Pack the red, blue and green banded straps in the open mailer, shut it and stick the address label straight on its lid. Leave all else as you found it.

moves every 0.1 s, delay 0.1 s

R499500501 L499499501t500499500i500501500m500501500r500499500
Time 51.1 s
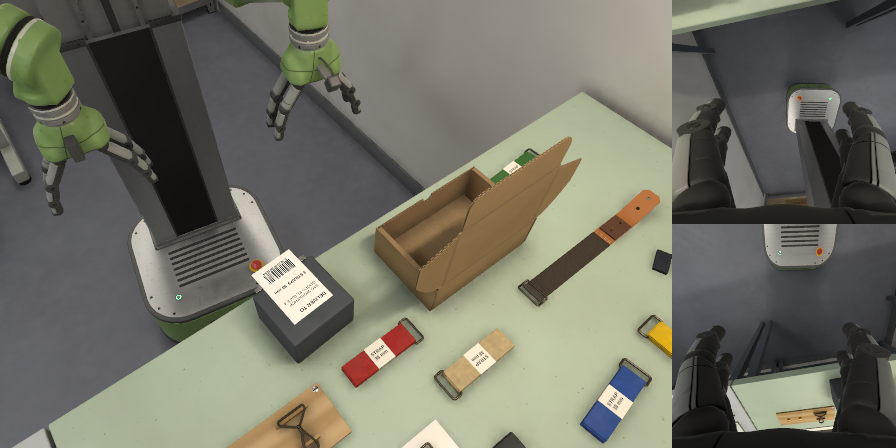C555 R405653379500600500590500544126t518426647i518574647m482574647r482426647e353607434 L488653419500600500410500456126t518574647i518426647m482426647r482574647e442615476

R501500499500499500500t500506500i500494500m500494500r500506500 L503501500500499500500t500494500i500506500m500506500r500494500
R503500495500496500500t500512500i500489500m500489500r500511500 L508504499500496500500t500488500i500512500m500512500r500488500e503500496
R507502489500492500500t500511500i500489500m500489500r500511500 L515507499500493500500t500488500i500512500m500512500r500488500e506500494
R511504483500488500500t500509499i500489499m500489499r500511499 L521509499500489500500t500491500i500511500m500511500r500489500e508500492
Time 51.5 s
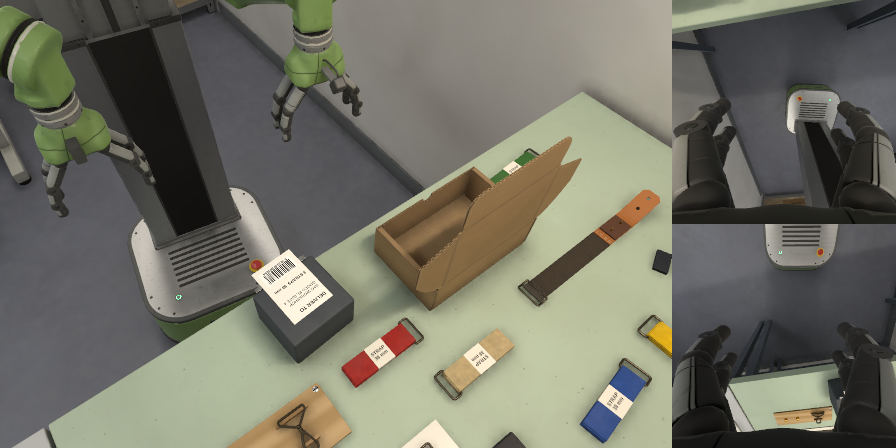C555 R405653378500600500588500547115t518435647i518565647m482565647r482435647e354607433 L490654419500600500412500453115t518565647i518435647m482435647r482565647e443615476

R515505477500485500500t500506500i500489500m500489500r500511500 L525510501500486500500t500494500i500511500m500511500r500489500e509498492
R517505473499482500500t500505500i500489500m500489500r500511500 L527508503500483499500t500495500i500511500m500511500r500489500e510496493
R518506472499481499500t500505500i500488500m500488500r500512500 L526505505499481499500t500495500i500511500m500511500r500489500e509495494
R518506471500480499500t500507500i500489500m500489500r500511500 L522503508499481499500t500494500i500511500m500511500r500489500e508498496
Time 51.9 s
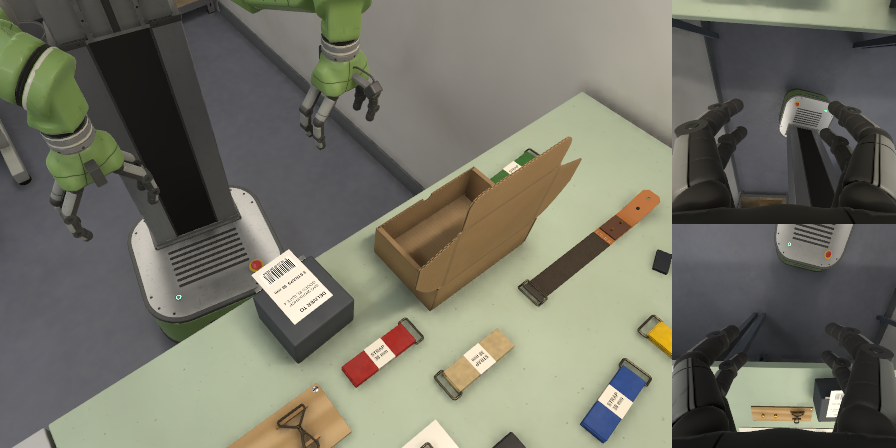C555 R412656368499600500575500566094t518443647i518553647m482553647r482447647e361606426 L501658419500600501424500435093t518556647i518448647m482448647r482552647e447614472

R518505471500479499500t500508500i500489500m500489500r500511500 L518501509500482499500t500492500i500511500m500511500r500489500
R518505471499480499500t500508500i500489500m500489500r500511500 L514502507500484499500t500492500i500511500m500511500r500489500
R519506471499480499500t500509500i500495500m500495500r500505500 L510501504500488499500t500491500i500505500m500505500r500495500
R519506471499480500500t500509500i500495500m500495500r500505500 L506501503500492500500t500491500i500505500m500505500r500495500
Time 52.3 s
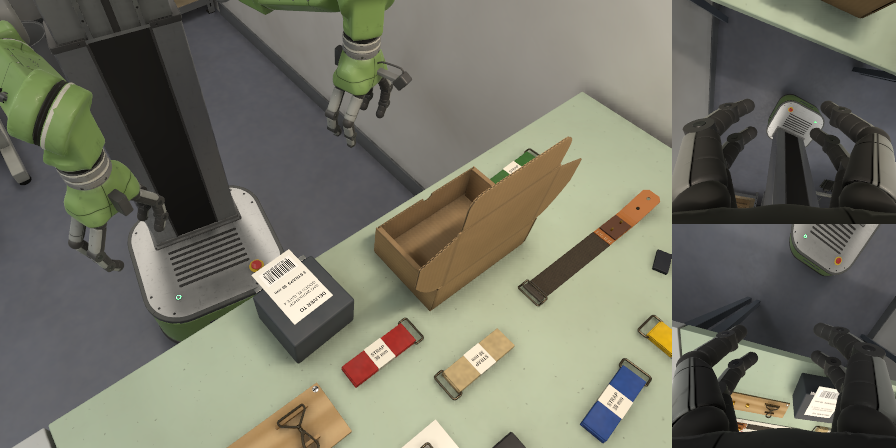C555 R420658355500600501553500585071t518452647i518540647m482540647r482460647e369605415 L508659422500600500442500418071t518547647i518460647m482460647r482540647e450613470

R519506470499480500500t500509500 L503500502500495500500t500491500
R518506470499480499500t500499500i500496500m500496500r500504500 Lt500501500
R518506471499480499500t500504499i500489498m500489498r500511498 Lt500496499i500510498m500510498r500490498
R518505471499479499500t500503500i500499500m500499500r500501500 Lt500497500i500501500m500501500r500499500
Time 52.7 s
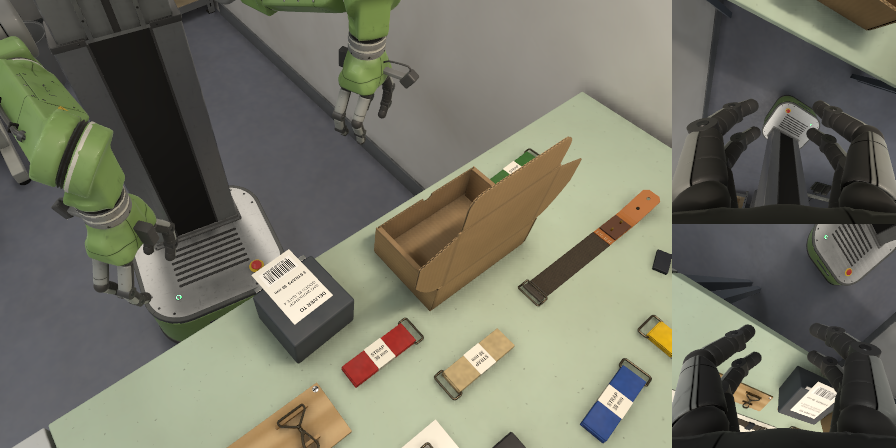C555 R429662341499600501522499597059t518459647i518534647m482534647r482466647e380600400 L510660422500600500447500415060t518541647i518465647m482465647r482535647e451614470

R517505473499481499500t500507499i500494499m500494499r500506499 Lt500493499i500507499m500507499r500493499
R515505476499483499500t500502501i500505501m500505501r500495501 Lt500498500i500496501m500496501r500504501
R511504482499487499500t500501500
R507502487499491499500
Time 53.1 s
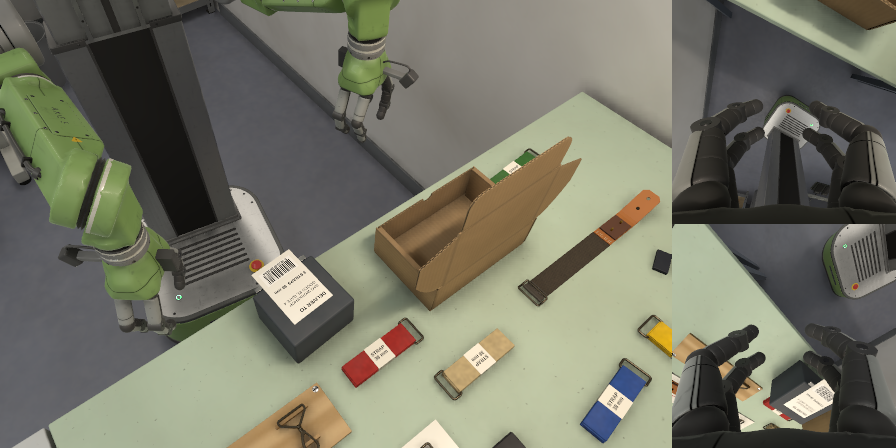C555 R435664331499600500500500600052t518464647i518533646m482533646r482467646e386596392 L510660422500600500447500415052t518535646i518468646m482468646r482532646e451614470

R504501494500495499500
hold
R499499501
R498499501499500500500
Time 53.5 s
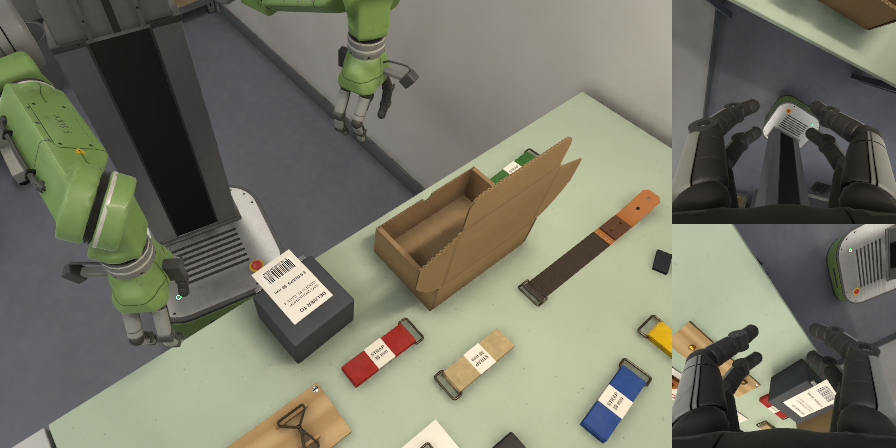C555 R437664329500600501493499600055t518464646i518536647m482536647r482464647e389594389 L510660422500600500447500415056t518536646i518465647m482465647r482535647e451614470

hold
hold
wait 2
L498499501
R498499501
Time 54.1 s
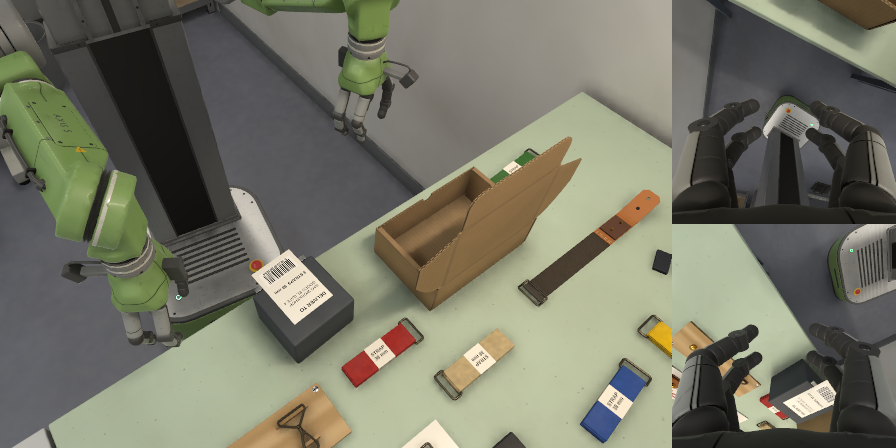C555 R437664329500600500493500600055t518464646i518536647m482536647r482464647e389595389 L510660422500600500447500415056t518536646i518465647m482465647r482535647e451614470

hold
hold
hold
B501500501
B505500504
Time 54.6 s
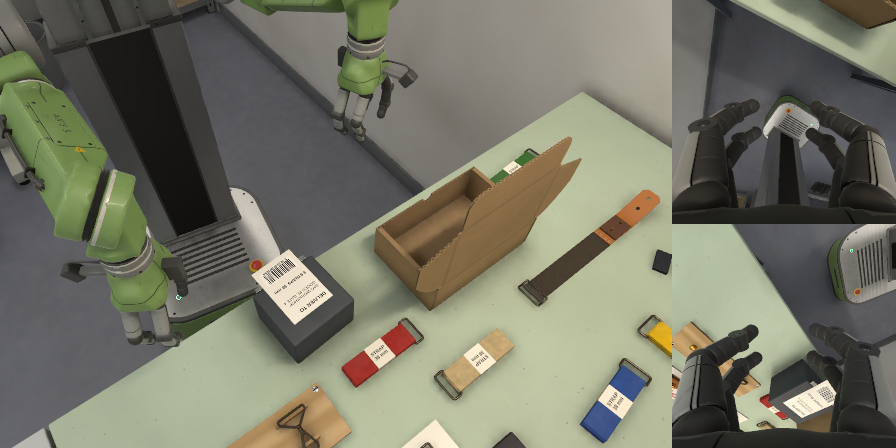C555 R437664329500600500493500600055t518464646i518536647m482536647r482464647e389595389 L509660422500600500447500415056t518536646i518465647m482465647r482535647e451614470

B511499509
B518499514
B523499519
B529499523
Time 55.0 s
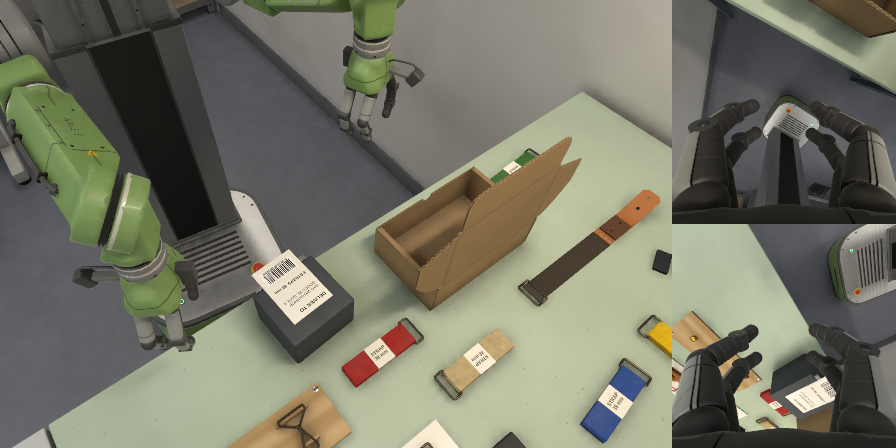C555 R445664325500600500490500599055t518464646i518536647m482536647r482464647e395595383 L514659421500600500451500413056t518536646i518465647m482465647r482535647e454614466

B533498526
B538498530
B542498534
B546498537
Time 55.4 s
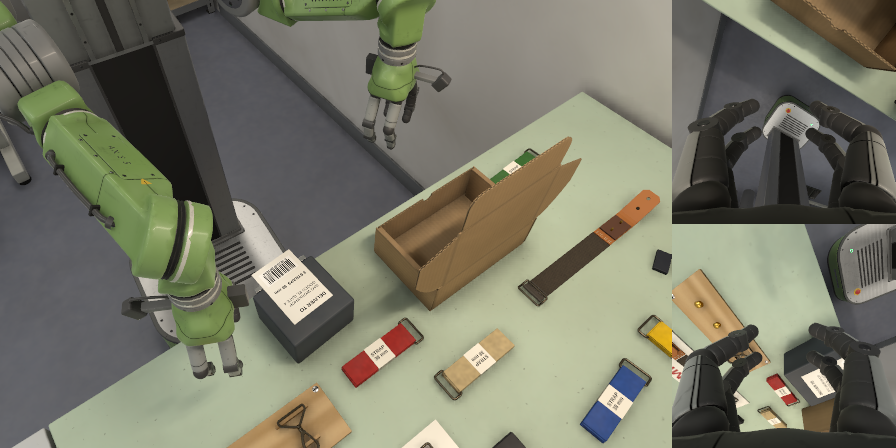C555 R464664316500600500481500598055t518464646i518536647m482536647r482464647e409595370 L524660418500600500458500409056t518536646i518465647m482465647r482535647e461614458

B549498540
B552499542
B555499544
B557498546
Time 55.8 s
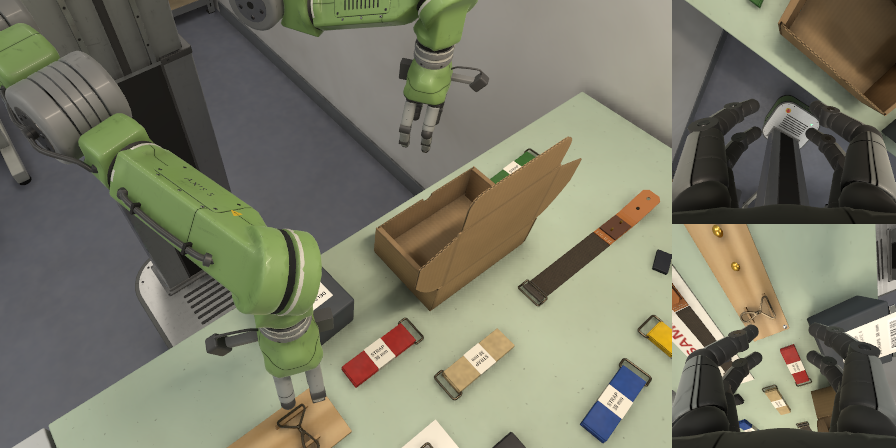C555 R492664307500600500469500595055t518464646i518536647m482536647r482464647e431595354 L539660415500600500470500405056t518536646i518465647m482465647r482535647e471614447

B558498547
B558498547
B559498547
B558498547
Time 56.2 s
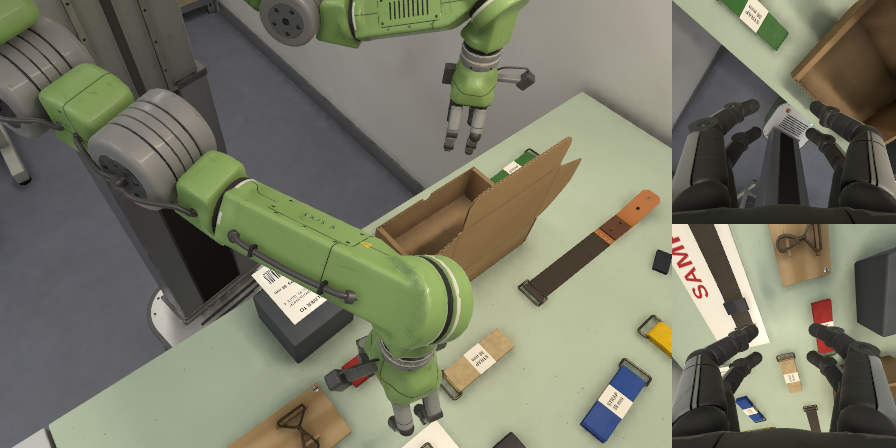C555 R520664301500600500458500591055t518464646i518536647m482536647r482464647e451595342 L555660414500600500481500402056t518536646i518465647m482465647r482535647e481614440

B557499547
B556499545
B554498543
B551498541
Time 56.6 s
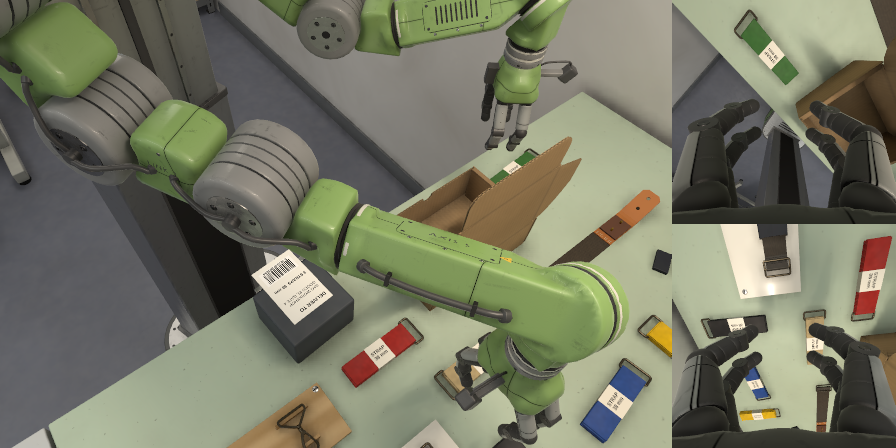C555 R553664299500600500446500584055t518464646i518536647m482536647r482464647e478595330 L572660416500600500495500400056t518536646i518465647m482465647r482535647e496614431

R498499501 B548498539
B544498536
B540498533
B536499529
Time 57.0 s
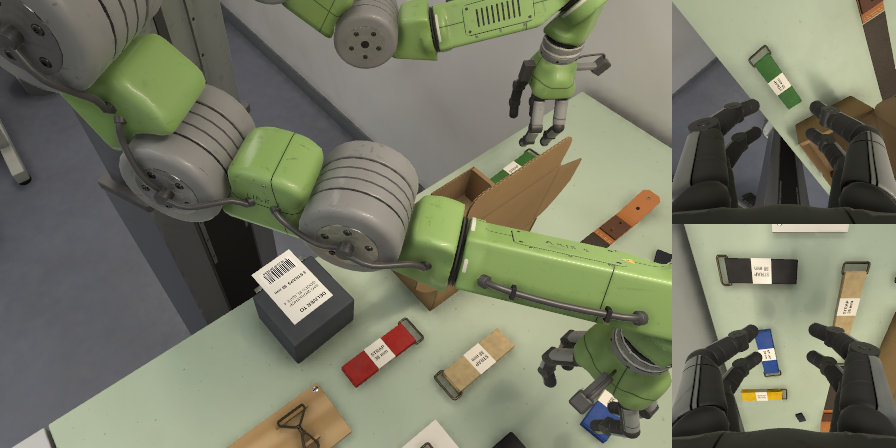C555 R580664301500600500437500578055t518464646i518536647m482536647r482464647e503595323 L585660419500600500506500400056t518536646i518465647m482465647r482535647e508614425

B531499525
B526499521
B521498517
B515499512
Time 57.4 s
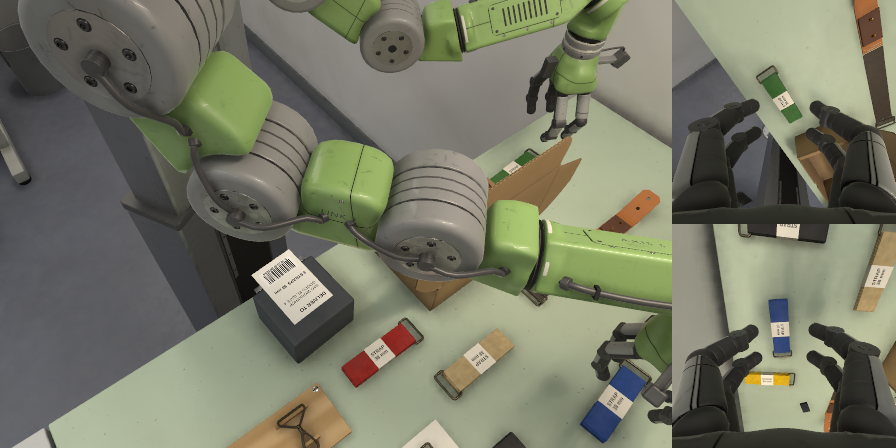C555 R597664303500600500432500573055t518464646i518536647m482536647r482464647e519595320 L594660422500600500513500401056t518536646i518465647m482465647r482535647e517614422

B509499507
L497498500
hold
hold
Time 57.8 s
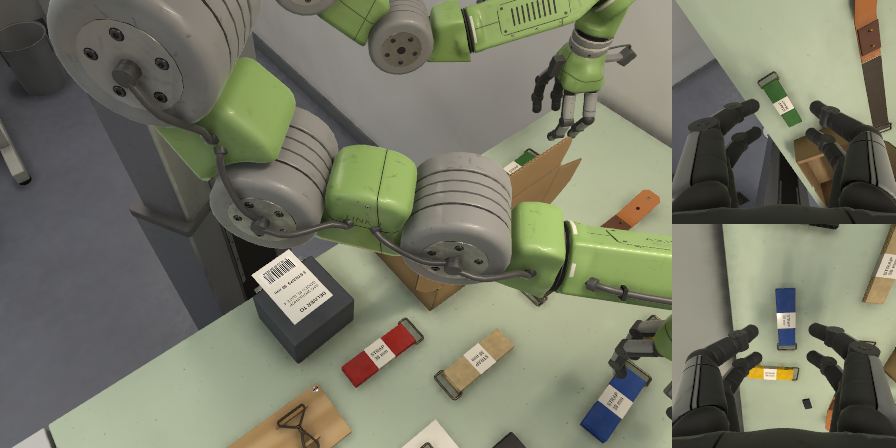C555 R601664304500600500431500572055t518464646i518536647m482536647r482464647e525595319 L596660422500600500514500401056t518536646i518465647m482465647r482535647e520614421

hold
hold
hold
hold
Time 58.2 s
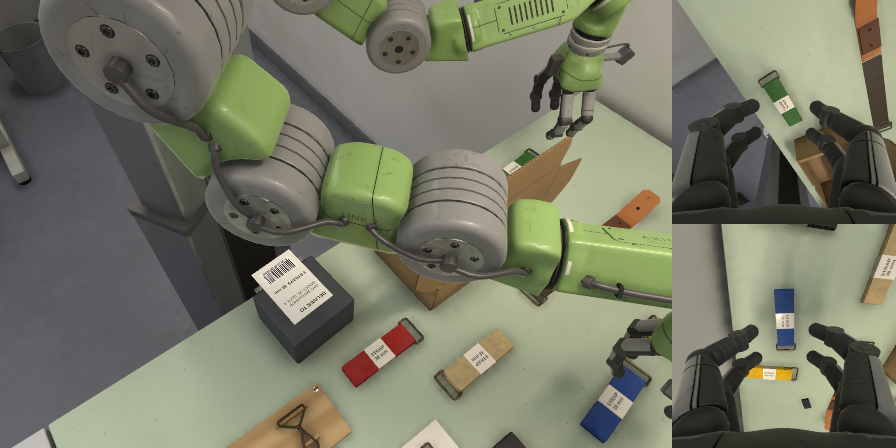C555 R600664304500600500431500572055t518464646i518536647m482536647r482464647e525595319 L596660422500600500514500401056t518536646i518465647m482465647r482535647e520614421

hold
hold
R498499500i500499500m500499500r500501500
R498503500t500502500i500497499m500497499r500503499
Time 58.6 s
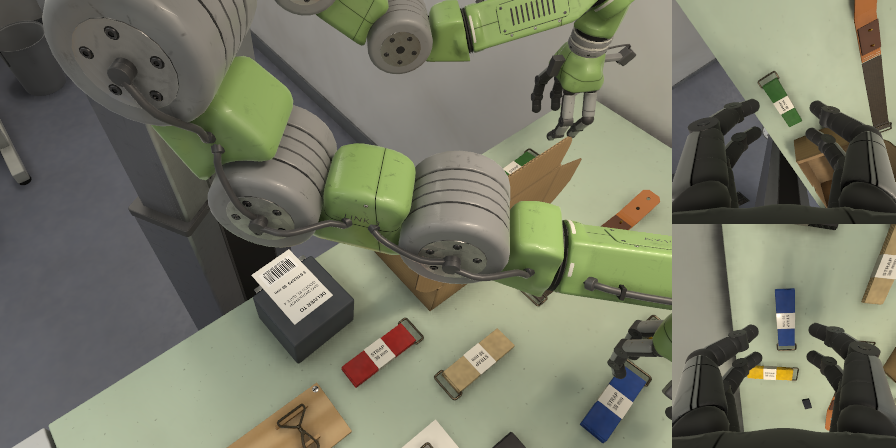C555 R601664304500600500431500572055t518464646i518536647m482536647r482464647e525595319 L596660422500600500514500401056t518536646i518465647m482465647r482535647e520614421

R499509501t500507499i500489498m500489498r500511498
R500518502t500501500i500498500m500498500r500502500
R501525503t500508499i500489498m500489498r500511498
R500533503500499500500t500499501i500503501m500503501r500497501
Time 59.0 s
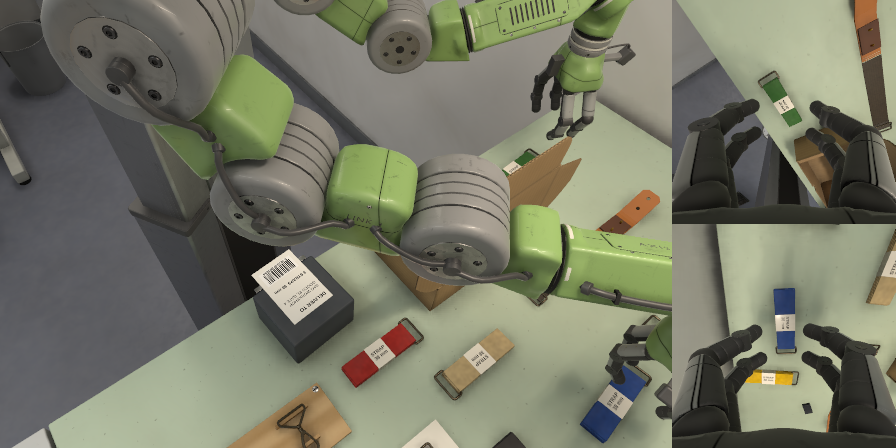C555 R601670305500600500431500572046t518468646i518530646m482530646r482470646e525596319 L596660422500600500514500401056t518536646i518465647m482465647r482535647e520614421

R499538503500499499500
R499537503
R499533502
R499526501
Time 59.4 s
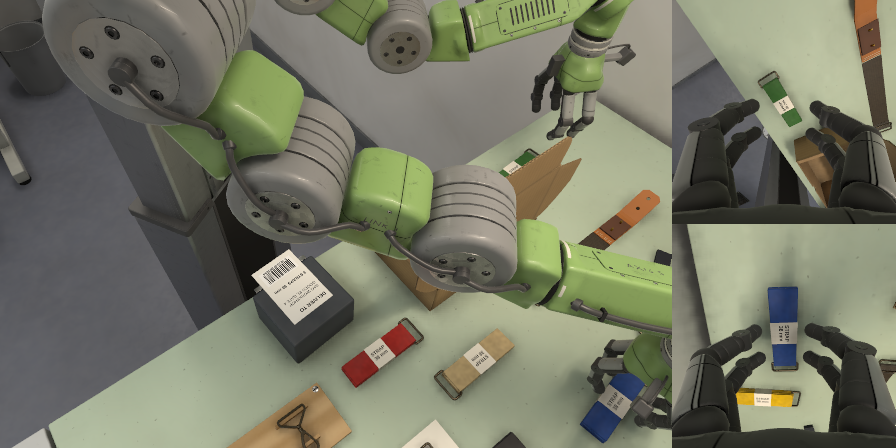C555 R601685306500600500430500571047t518468647i518531647m482531647r482469647e528600319 L596660422500600500514500401056t518536646i518465647m482465647r482535647e520614421

R499519500t500503500i500497500m500497500r500503500
R499511500t500506500i500495500m500495500r500505500
R499505500
R499501500t500506500i500495500m500495500r500505500
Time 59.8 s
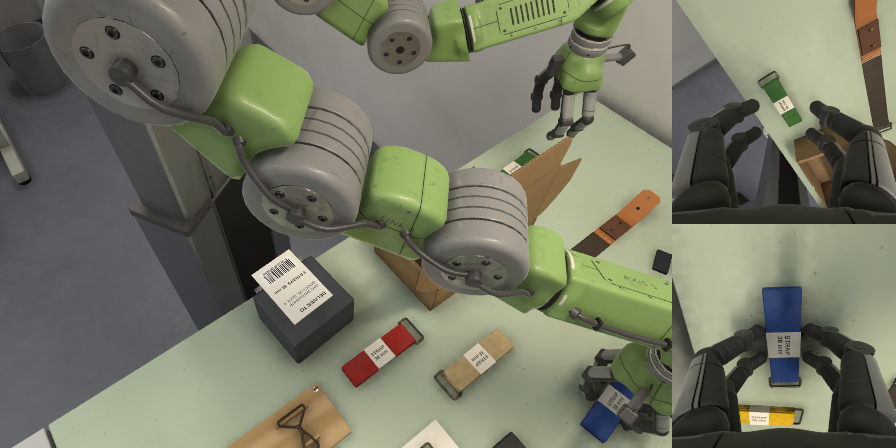C555 R602692306500600500430500572041t518472647i518529647m482529647r482471647e531600319 L596660422500600500514500401056t518536646i518465647m482465647r482535647e520614421

Rt500506500i500495500m500495500r500505500
Rt500506500i500495500m500495500r500505500
Rt500501500i500499500m500499500r500501500
Rt500507497i500490497m500490497r500509497
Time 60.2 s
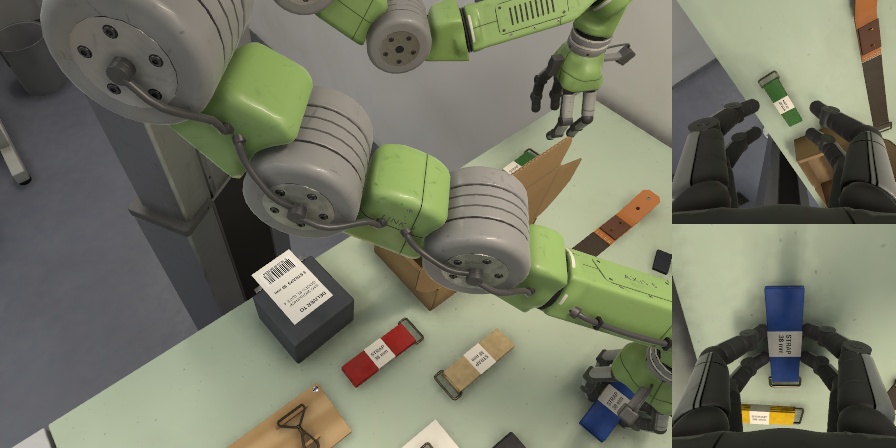C555 R602692306500600500430500571035t518476647i518527647m482527647r482475647e531600319 L596660422500600500514500401056t518536646i518465647m482465647r482535647e520614421

R497498499t500513495i500480494m500480494r500518494 L500499497500498501500
R497493499t500519493i500473490m500473490r500525490 L501500495500495502500
R496484500r500524491 L501502493500492503500
R493478501i500475491m500475491 L500505492500489503500
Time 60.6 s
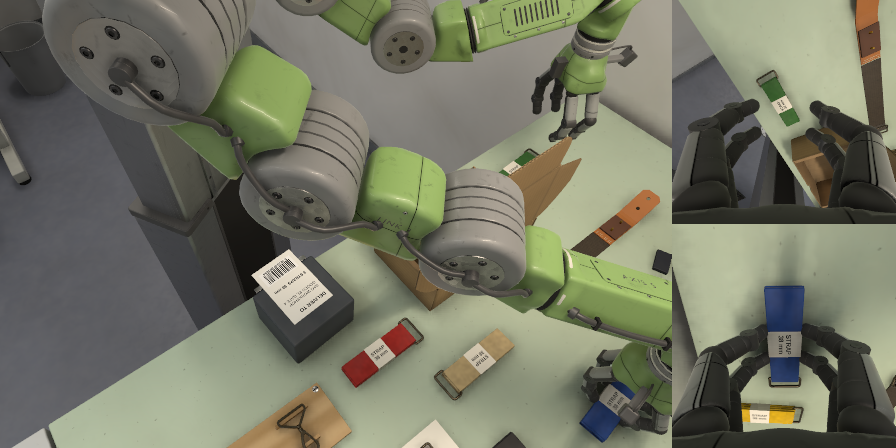C555 R602691306500600500430500571032t518477646i518525646m482525646r482476646e530601319 L596660421498600500519500402056t518536646i518465647m482465647r482535647e522614421

R483477502 L500509493500485503500
R472478502500501500500 L499513495500482502500
R460482503 L494518498500481500500
R451486504500502501500e453512507 L488520502501481498500
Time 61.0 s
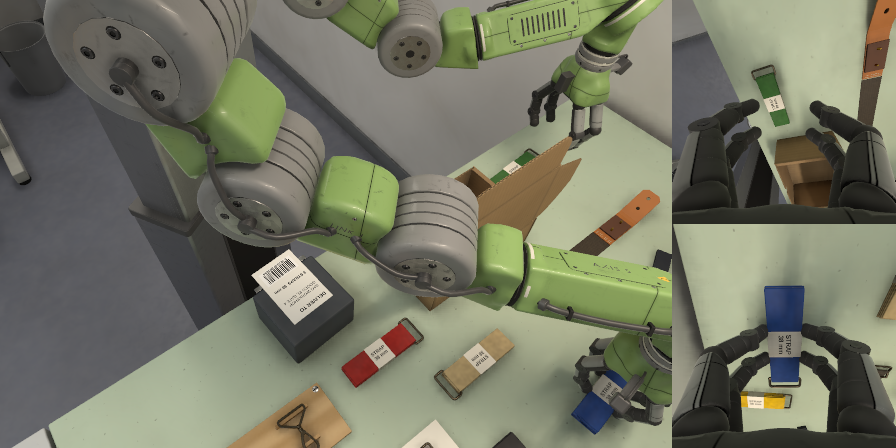C555 R594682307501600500431501572032t518477646i518525646m482525646r482476646e520605321 L597665418494600499540502409056t518536646i518465647m482465647r482536647e524615421

R445489505500502501500e449510508 L482521504501483497500
R443490505500502501500 L480519505501486496500
R442491505501502501500 L482516505501490496500
R443492505501503501500 L487511504501494497500
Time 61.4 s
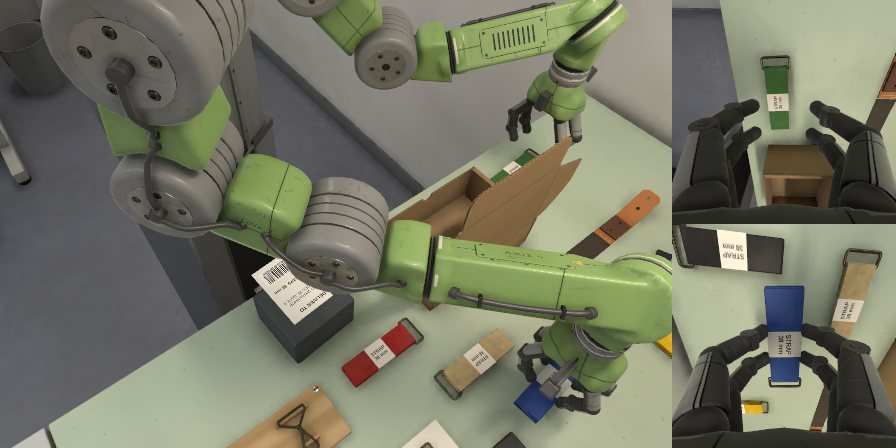C555 R568676309501600500433501574032t518477646i518525646m482525646r482476646e492611325 L589674420499600500562500421056t518536646i518465647m482465647r482536647e514622421

R444492506500503501500 L493505502500497499500
R444492505 L497501500
R443492505500502501500 L499500500500500500500
R443492506
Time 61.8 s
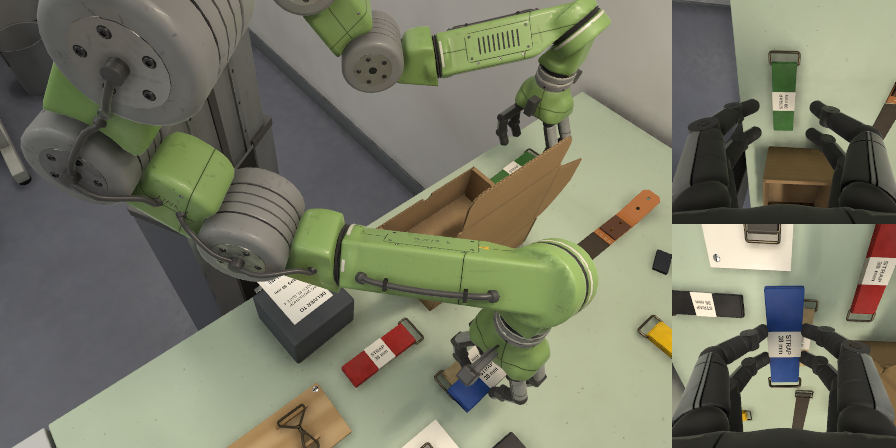C555 R545673311502600500436501576032t518477646i518525646m482525646r482476646e469611330 L588676421500600500564500423056t518536646i518465647m482465647r482536647e511623421

R443491506500503501500e450495513
R443491506e450501515 Le500500500
R443492506500502501500
R445492509501502502500
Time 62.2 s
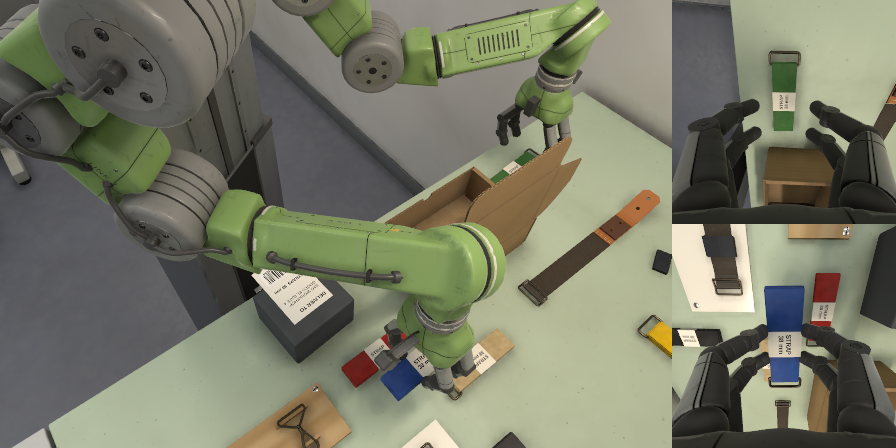C555 R525669314502600500438501578032t518477646i518525646m482525646r482476646e453610335 L588676421500600500564500423056t518536646i518465647m482465647r482536647e511623421

R452492517500502502500
R461494526
R472495536
R481496544
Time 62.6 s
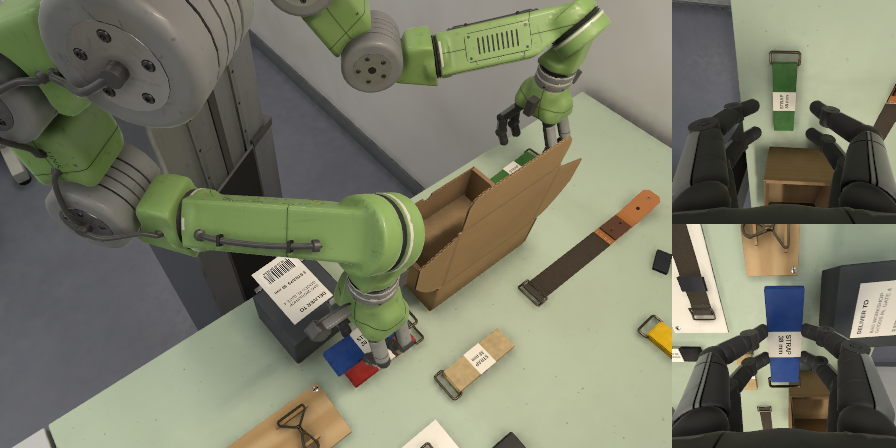C555 R507666322501600499440501580032t518477646i518525646m482525646r482476646e434610339 L588676421500600500564500423056t518536646i518465647m482465647r482536647e511623421

R490497550
R498498552
R509499550
R519501546
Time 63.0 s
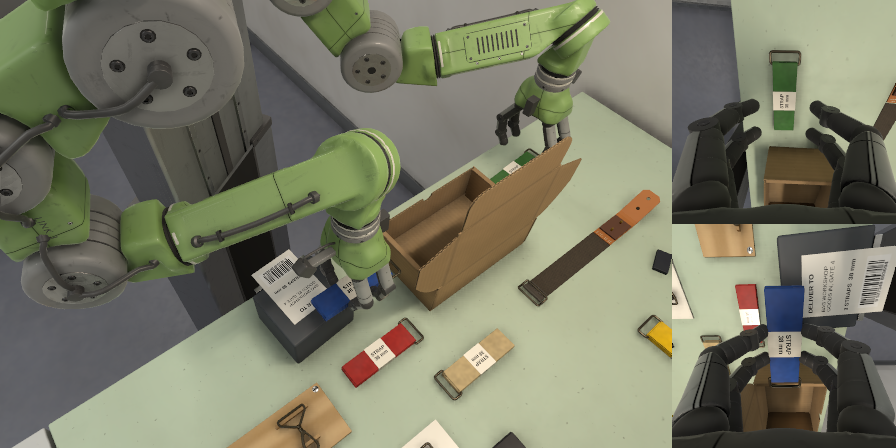C555 R504664342501600499439501580032t518477646i518525646m482525646r482476646e430612321 L587675421500600500564500423056t518536646i518465647m482465647r482536647e511623421

R531502542
R539503539
R543504537
R544504536
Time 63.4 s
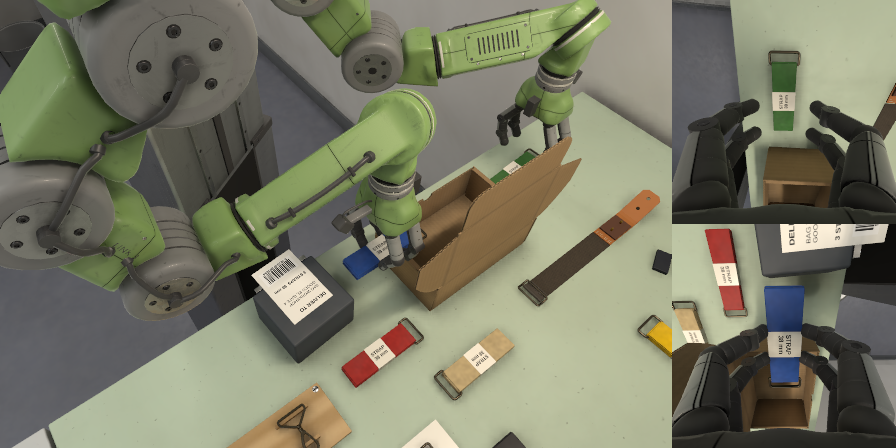C555 R518665359500600499439501580032t518477646i518525646m482525646r482476646e450618321 L588676421500600500564500423056t518536646i518465647m482465647r482536647e511623421

R544504534501500499500
R543504533
R539504530
R533503526
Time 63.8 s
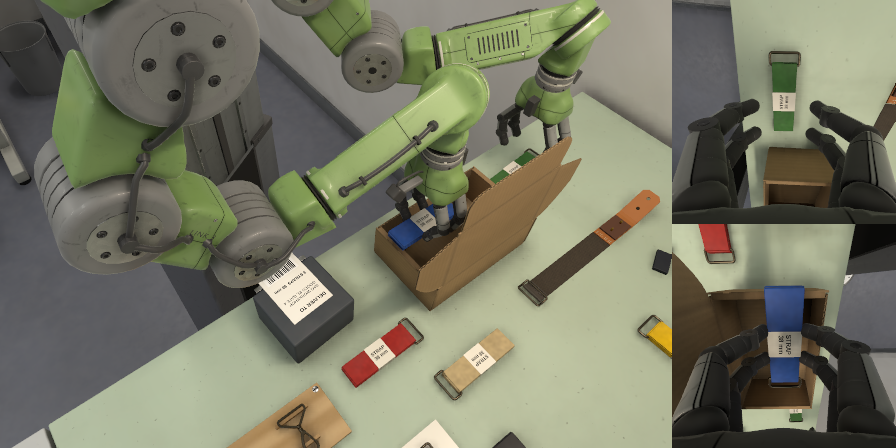C555 R536667373500600499440500580032t518477646i518525646m482525646r482476646e470621333 L588676421500600500564500423056t518536646i518465647m482465647r482536647e511623421

R524502519
R515501512501501499500
R506500506
hold
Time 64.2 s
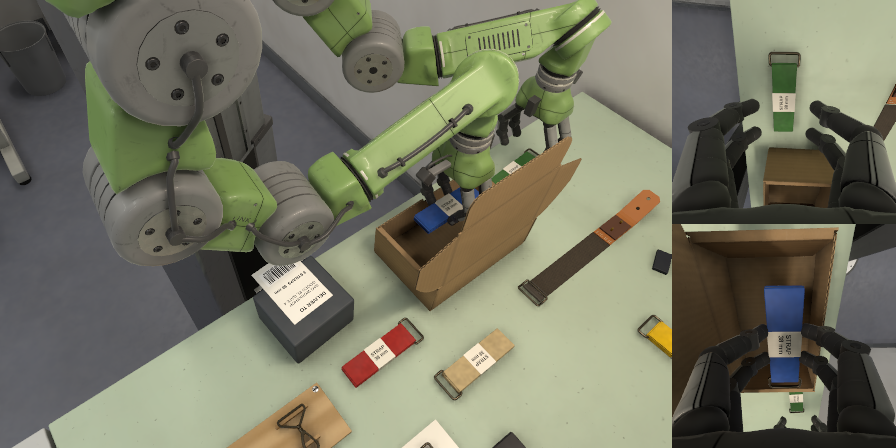C555 R546668381500600500440500580032t518477646i518525646m482525646r482476646e482621340 L588676421500600500564500423056t518536646i518465647m482465647r482536647e511623421

R499499499
hold
hold
hold
R499500500 L499500500
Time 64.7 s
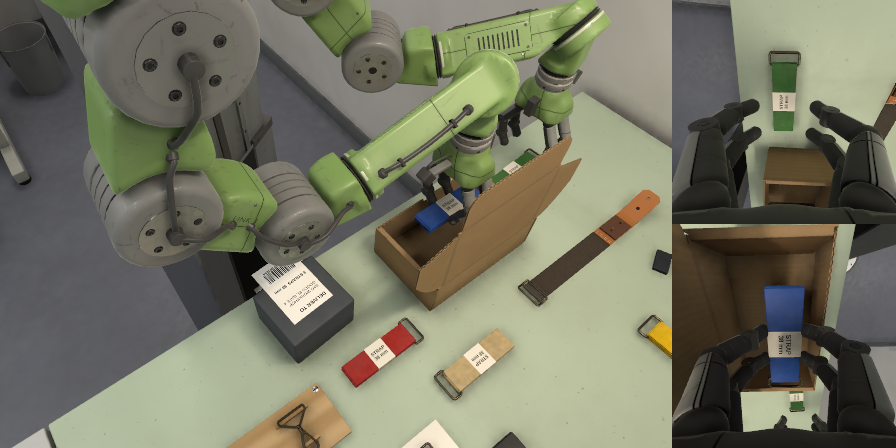C555 R546668380500600500440500580032t518477646i518525646m482525646r482476646e482621340 L588676421500600500564500423056t518536646i518465647m482465647r482536647e511623421

R499501500 L499501500
hold
hold
hold
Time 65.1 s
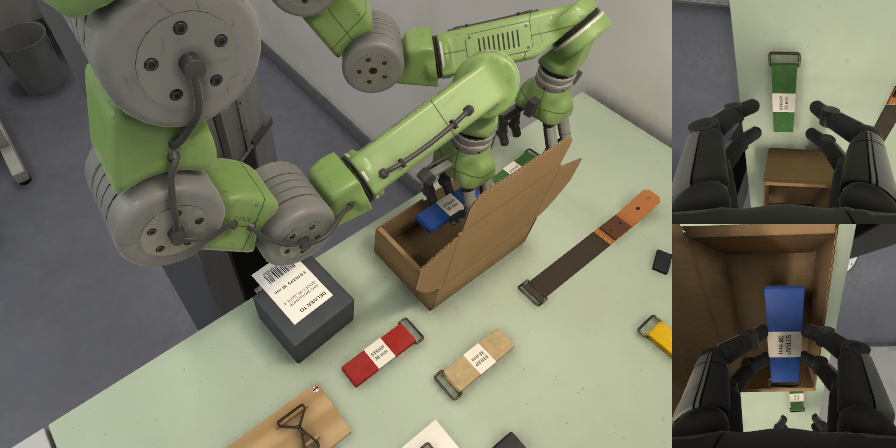C555 R546669380500600500440500580032t518477646i518525646m482525646r482476646e482621340 L588676421500600500564500423056t518536646i518465647m482465647r482536647e511623421

R499504498 L498504499t500499500i500501500m500501500r500499500
R501509497 L498509499t500495499i500508498m500508498r500492498
R502515495 L499515500t500498500i500503500m500503500r500497500
R504521494 L499521500t500496500i500506499m500506499r500494499
R504527494 L498525500t500500501i500498501m500498501r500501501
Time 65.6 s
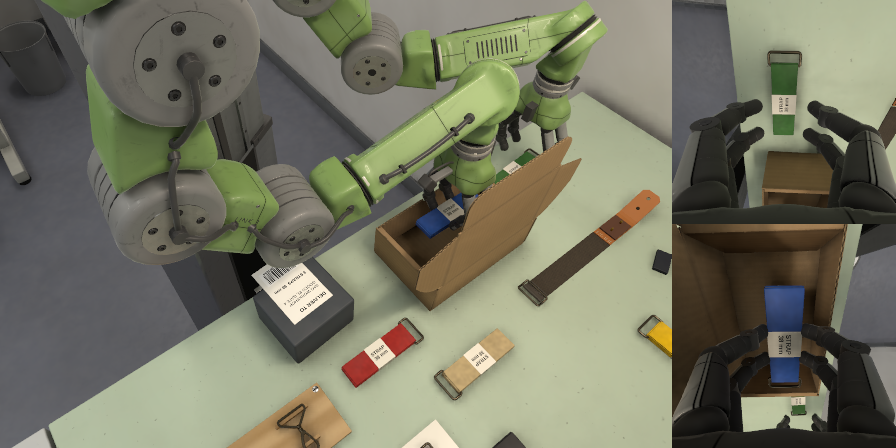C555 R547672379500600500440500580032t518477646i518525646m482525646r482476646e482623340 L588680421500600500564500423048t518533646i518469646m482469646r482531646e511624421

R504529495 L498526499
R502528496 L498522499
R500525497 L499516500t500497500i500503500m500503500r500497500
R499520498 L499509500t500495500i500505500m500505500r500495500
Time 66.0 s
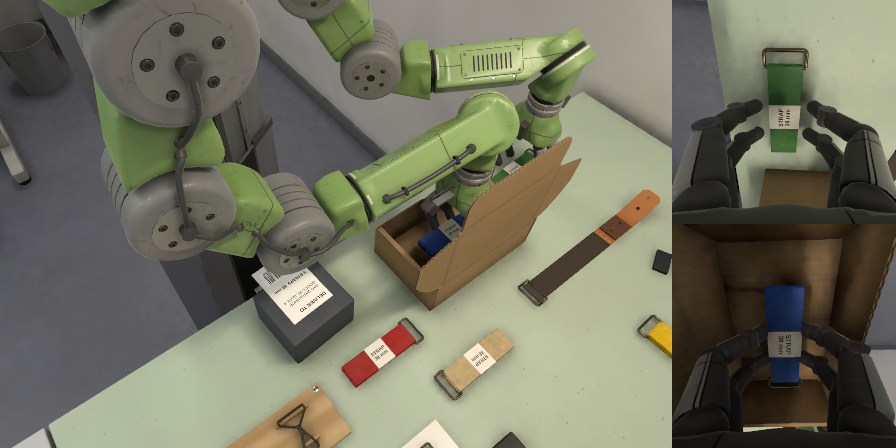C555 R549684377500600500440500580032t518477646i518525646m482525646r482476646e482626339 L588690421500600500564500423049t518533647i518468647m482468647r482531647e511627421

R499515499 L499505500t500494500i500505500m500505500r500495500
R499509499 Lt500494500i500505500m500505500r500495500
R499505499t500513496i500481494m500481494r500518495 Lt500494500i500505500m500505500r500495500
Rt500505499i500493499m500493499r500506499 Lt500494500i500505500m500505500r500495500
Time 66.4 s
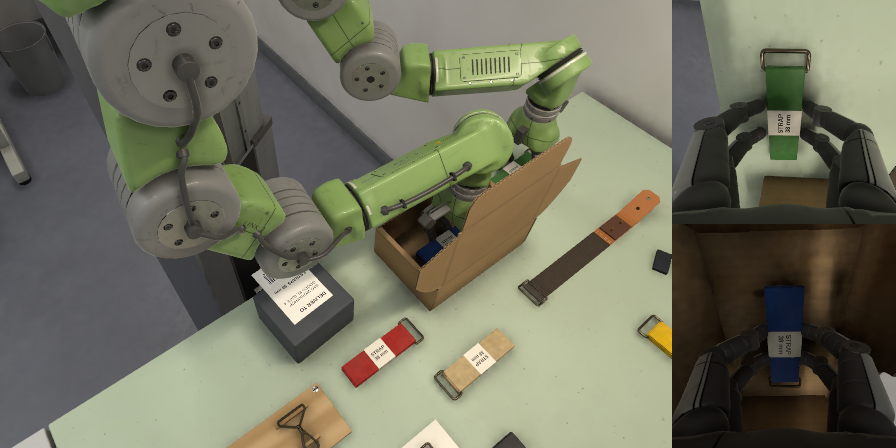C555 R549691377500600500440500580032t518477646i518525646m482525646r482476646e481627339 L588693421500600500564500423040t518527647i518471647m482471647r482527647e511627421

R500500500t500499500i500501500m500501500r500499500 Lt500499500i500502500m500505500r500495500
Rt500499500i500501500 Li500501500m500501500r500498500
Rt500498500i500502500m500502500r500499500 Lt500492497i500511497m500510497r500491497
Rt500498500i500502500m500502500r500498500 Lt500485495i500520494m500519494r500482494
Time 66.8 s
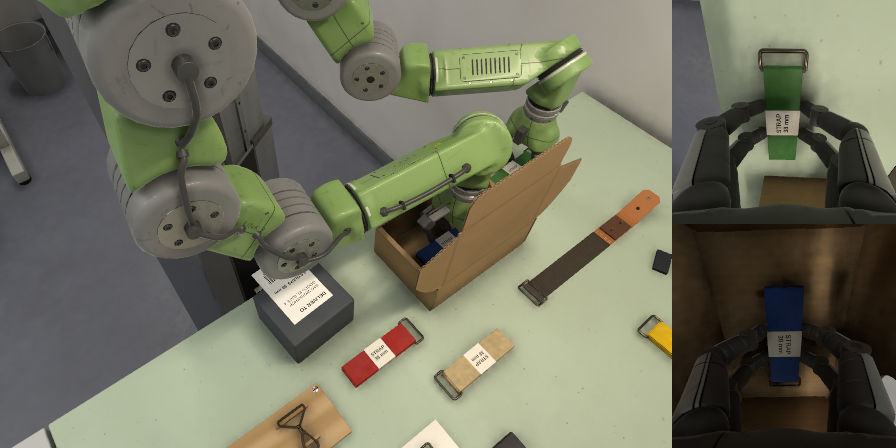C555 R549692377500600500440500580036t518475647i518527647m482526647r482474647e481627339 L588692421500600500564500423037t518524647i518472647m482472647r482524647e511627421

Rt500494500i500506500m500506500r500495500 Lt500480492i500527490m500527490r500475490
Rt500492500i500507500m500507500r500493500 Lt500482493i500526491
Rt500494500i500508500m500507500r500495500 Lm500525491
Rt500498500i500506500m500506500 Lt500483494
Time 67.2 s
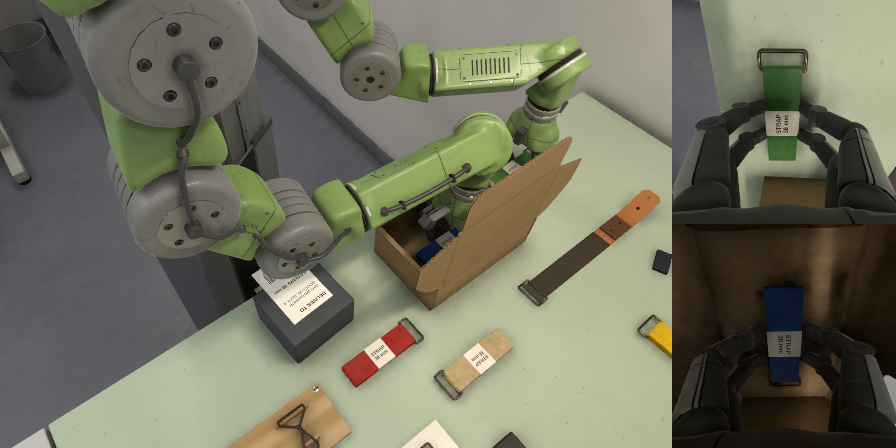C555 R549692377500600500440500580048t518468647i518532646m482531647r482469647e481627339 L588693421500600500564500423032t518522646i518474646m482474646r482522646e511627421

Ri500503500
Ri500499500m500501500
Rm500498500r500499500
hold
Ri500498500
hold
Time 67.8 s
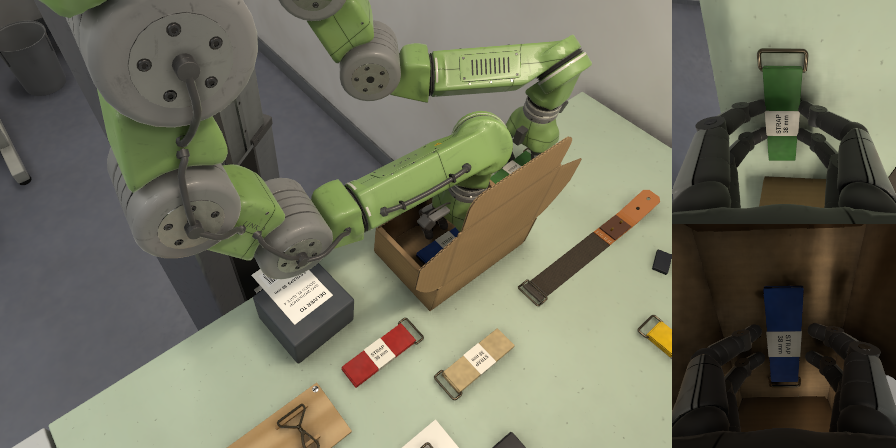C555 R549692377500600500440500580051t518468647i518534646m482534647r482468646e481627339 L588693421500600500564500423032t518522646i518474646m482474646r482522646e511627421

R499496500m500498500 L498498499
R499491500 L499492499
R499483501i500499500 L501482499500500499500
R498476501i500498500 L503474497501499499500
R495469502 L508467492502498498500
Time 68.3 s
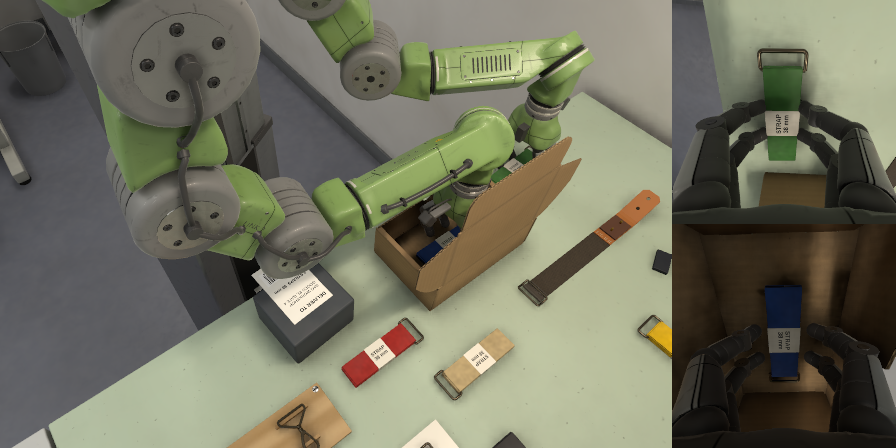C555 R549688377500600500440500580050t518468647i518533646m482532647r482468646e481627339 L588690421500600500564500423032t518522646i518474646m482474646r482522646e511627421

R492465502t500497500i500502500m500503500r500497500 L513462487502496497500
R485466499t500496500i500504500m500504500 L513463481503496497500
R478472494r500497500e486497493 L506468476503497497500
R467479486e476500486 L491475474502500498500
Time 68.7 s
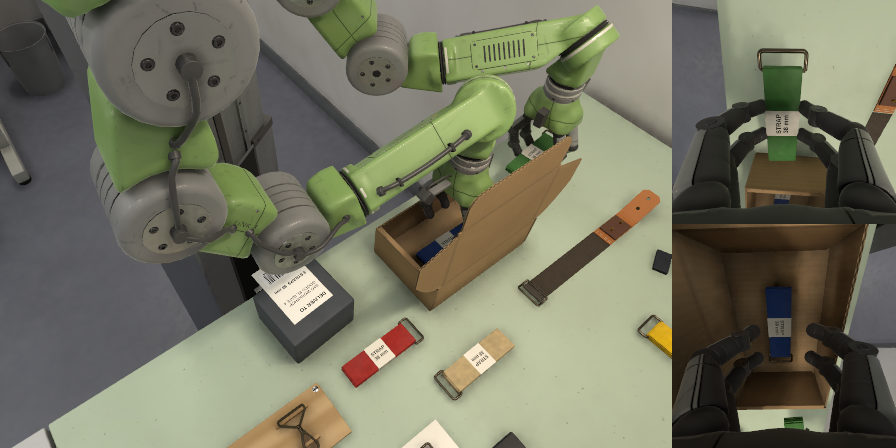C555 R546675378501600500440500580052t518466647i518534646m482534647r482466646e480624338 L593676416504600503567500426032t518522646i518474646m482474646r482522646e514624420

R459485478i500501500 L474481473502503499500
R452490473 L459487472501506500500
R450493470499501501500 L450491472501508501500
R450494470 L448493473500508502500
